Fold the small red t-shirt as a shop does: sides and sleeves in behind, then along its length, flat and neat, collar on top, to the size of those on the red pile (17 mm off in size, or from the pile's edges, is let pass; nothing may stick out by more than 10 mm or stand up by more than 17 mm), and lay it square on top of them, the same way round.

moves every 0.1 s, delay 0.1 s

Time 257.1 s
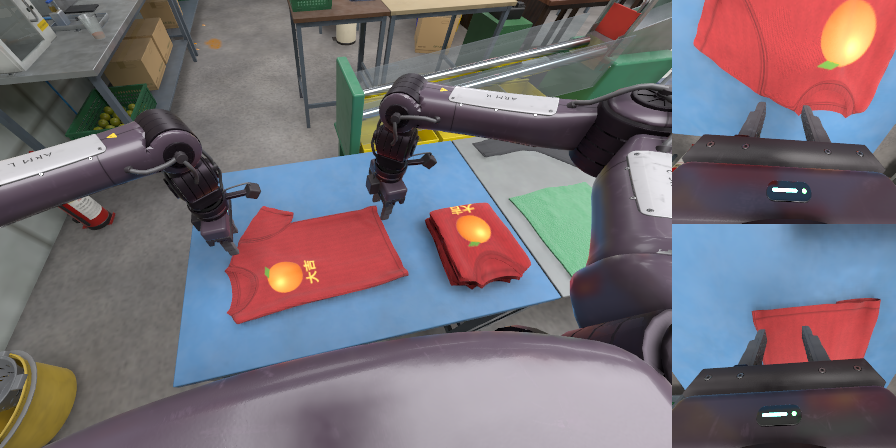C557 R528637348500600500526500403050e589548310 L438637323500600500526500404050e389548271

R501521499500499500500e493499503 L500521498e504498505
R501522500e493501504 L499521498e507500506
R501521500e492504503 L499520498e504505505
R501519499 L500519498e503508505
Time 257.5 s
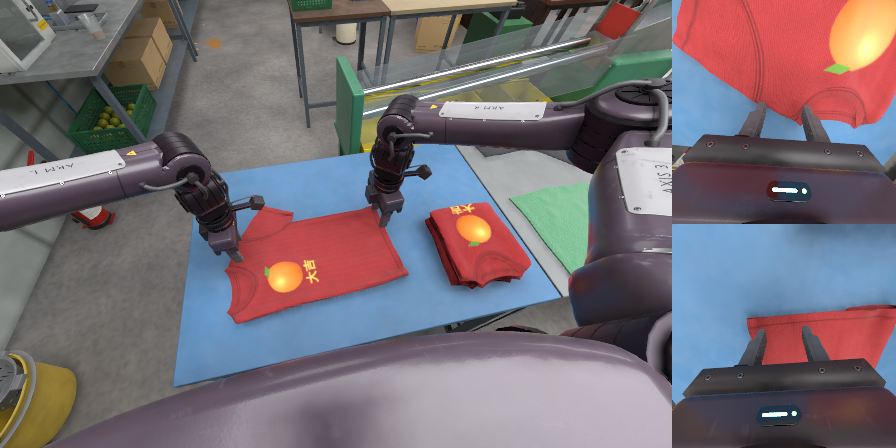C557 R529646348500600500527500404050e586548311 L438646322500600500527500404050e391548273

R501516498 L500517498500499500500
R500512498 L499513499
R500509499500499501500 L499509499
R500506499 L500506499
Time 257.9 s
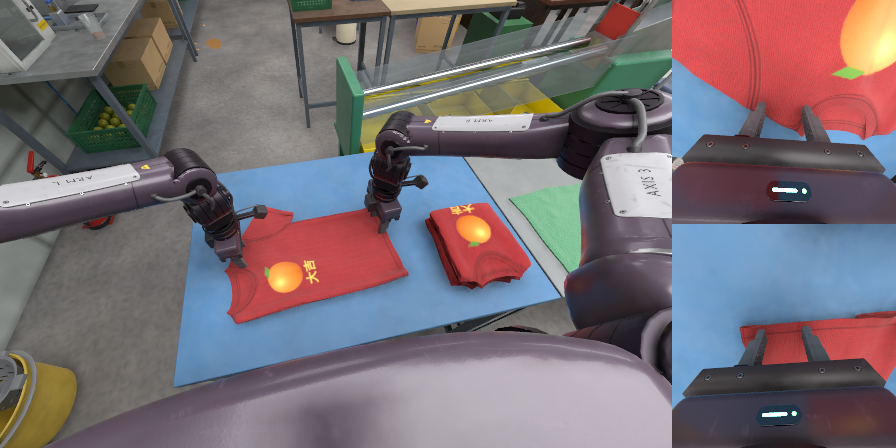C557 R529652348500600500527500404050e586551312 L437652322500600500527500404050e391551274

R501503499500500500500 L500503499
L500504499
R500503499
hold
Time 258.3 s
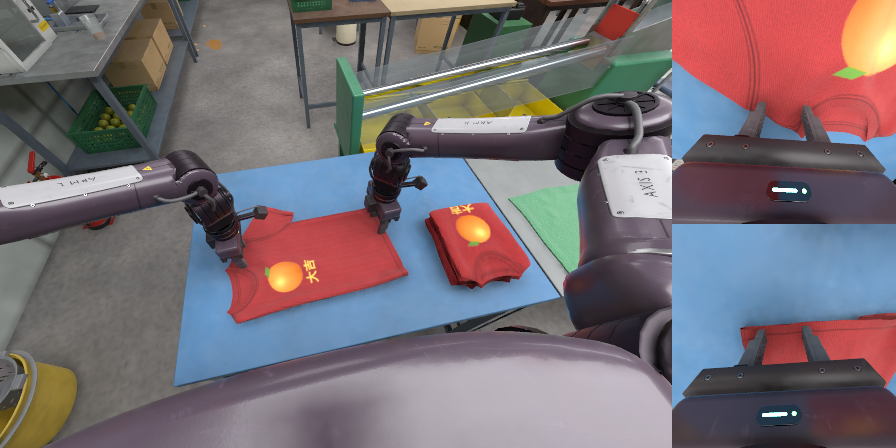C557 R529653349500600500527500404050e585552312 L437653323500600500527500404050e392552275

hold
R501502499500500500497 L500503499500500500496
R501502498 L501503498
R501502497500500500493 L501504497501500500493
R501502496 L501504496
R501502496499500500490 L500503496500500500496
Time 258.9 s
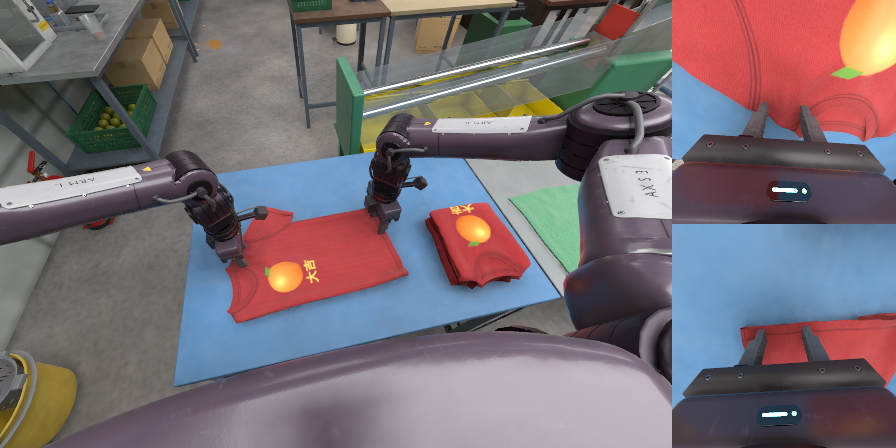C557 R529653348499600500527500404043e586552312 L438653322500600501527501404043e391552274

R501502496 L500504496
R501502496500500500496 L500504496500500500496
R502502496
R502502496500500499497 L500504496500500501497
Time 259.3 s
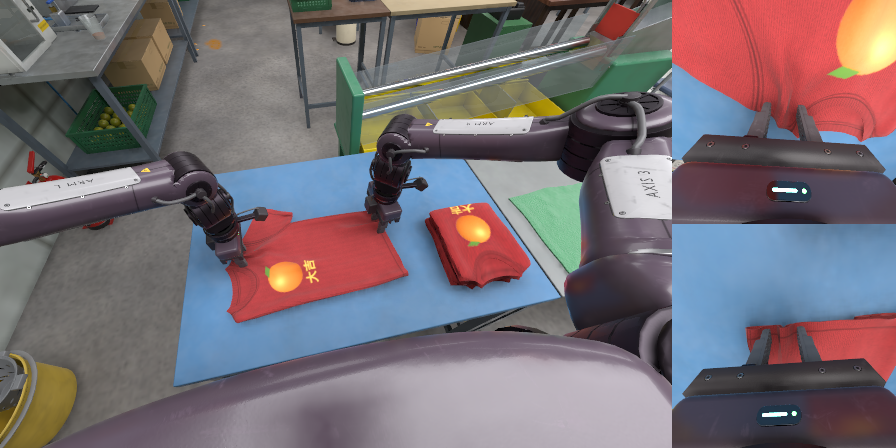C557 R529653347499600500528500404036e586552312 L438653322500600501527500404036e391552274

R502502496 L501504495
R501502496499500500496 L501504495500500500497
R502502496 L500504495
R502502496500500500497 L500504496500500500496
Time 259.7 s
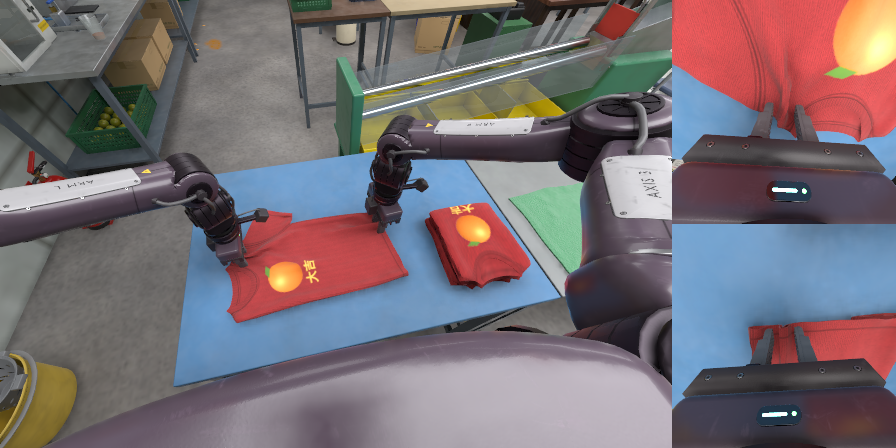C557 R529653346499600500528500404029e587552311 L438653321500600501527501404029e391552273

R502502496 L500504495
R501503496500500499496 L500504495500500500497
R501502496 L500504495
R501502496499500500497 L500504495499500500496
